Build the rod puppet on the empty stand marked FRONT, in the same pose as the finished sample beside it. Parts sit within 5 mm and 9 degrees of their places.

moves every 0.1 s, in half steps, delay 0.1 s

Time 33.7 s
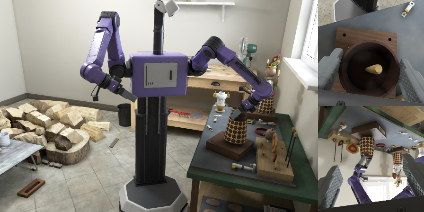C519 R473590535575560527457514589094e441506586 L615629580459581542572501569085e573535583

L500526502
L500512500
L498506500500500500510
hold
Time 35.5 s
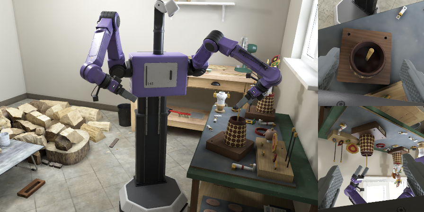C519 R473590535576560527456514589094e441506586 L620606575460582541573501569094e575526589

hold
hold
hold
L500500500
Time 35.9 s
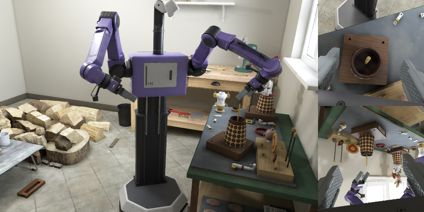C519 R473590535576560527457514589094e441507586 L619598576460582541572501569094e573523592

hold
B500500505
B500500515
B500500527
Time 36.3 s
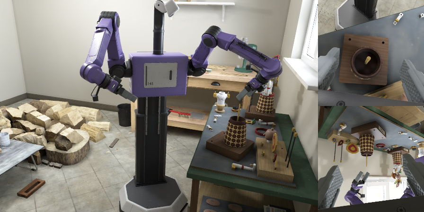C519 R474590535575560527456514589094e442507586 L619598576459581541572501569094e574523592

L504502502 B500500538
R504500502 B500500548
R504500502 L502500504 B500500556
B500500564
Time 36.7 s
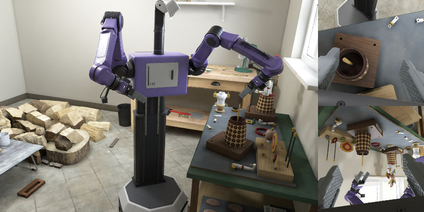C519 R483590533573560534449514585094e448507580 L625598587456581538566501575094e579523600

B500500570
L502500502 B500500575
R502498500 L502500502 B500500578
B500500580
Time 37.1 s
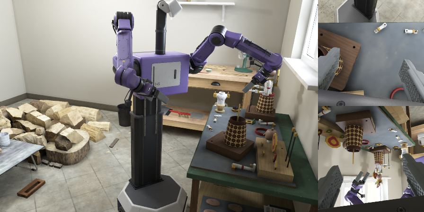C519 R509591532564560549431514571094e463507571 L635598616449581527548501588094e587523617

B500500581
B500500580
B500500577
B500500573
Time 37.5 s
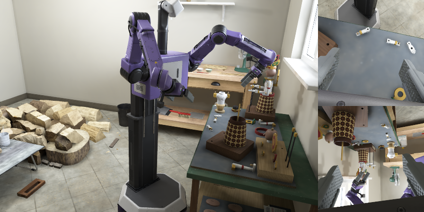C519 R537590537550560563416514553094e483507564 L639598649444581514526501597094e592523639

B500500567
B500500560
B500500551
B500500542
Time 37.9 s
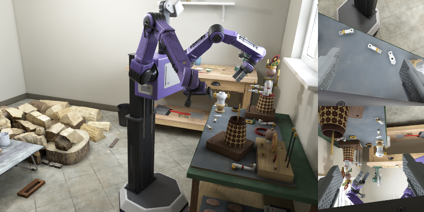C519 R558590547536560572407514535094e500507562 L636598677442581502505501600094e592523657

R497500497 L500500497 B500500532
B500500522
B500500511
R497500497 L498498496
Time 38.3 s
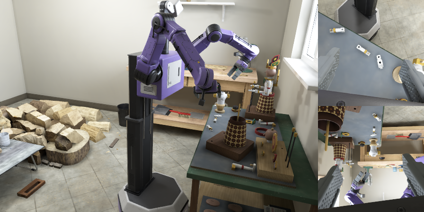C519 R568590554529560575404514525094e509507563 L632598691442581496495501600094e590523667

hold
L500498497
hold
hold
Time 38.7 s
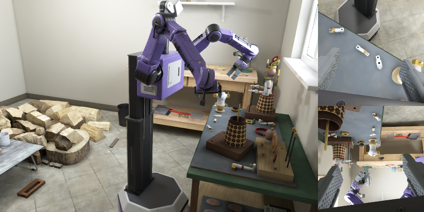C519 R568590553528560575404514525094e509506563 L632598691442581496495501600094e590523667

hold
hold
hold
E497500
E479501
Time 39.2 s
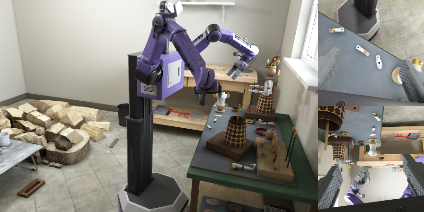C519 R568590553528560575404514525094e509506563 L632598691442581496495501600094e590523667

E449503
E414505
E384507
E365508
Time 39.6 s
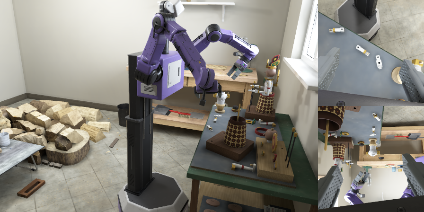C519 R568590554528560575404514525094e509506563 L632598691442581496495501600094e590523667

E359509
E367508
E388507
E421505
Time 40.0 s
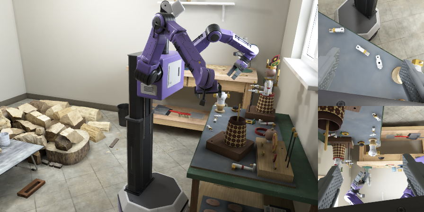C519 R568590553528560575404514525094e509506563 L632598691442581496495501600094e590523667

hold
hold
hold
hold
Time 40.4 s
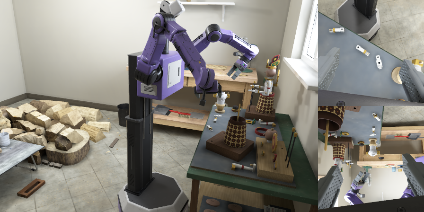C519 R568590553528560575404514525094e509506563 L632598691442581496495501600094e590523667

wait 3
L498500501
L492504502501498504500
L479510508505496511500e505496517
L463520514510496522500e510492535
L448526521514496529500e512488553
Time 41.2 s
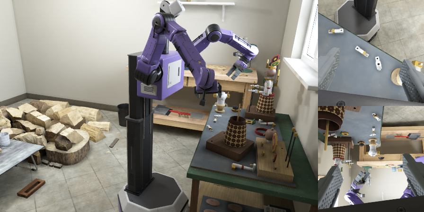C519 R568590553528560575404514525094e509507563 L630598691440580496494500600094e590523667

L434528522520500536500e514488565
L425528523525506539500e515488579
L425526521529516536500e515488591
L432524517531526529500e512492605
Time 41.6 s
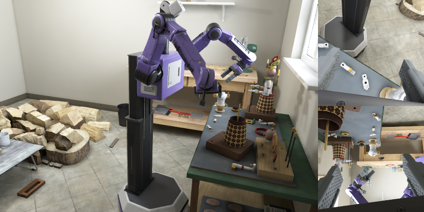C519 R568590554528560575404514525094e509507563 L620603695425566504494487599094e592520678

L447520512531536514500e509498614
L469516507530546496500e504504619
L496512495526550474500e499512623
L525508477519548449500e495522626
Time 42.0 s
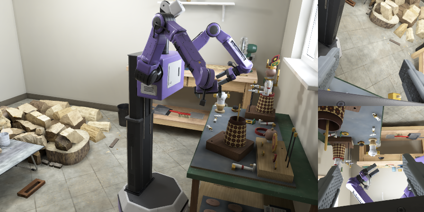C519 R568590554528560575404514525094e509507562 L610607698422554531516469594094e594520697

L547504454507538428500e493534626
L561496429491520413500e492546622
L563488412473500410500e492556614
L558480401459480418500e493564604
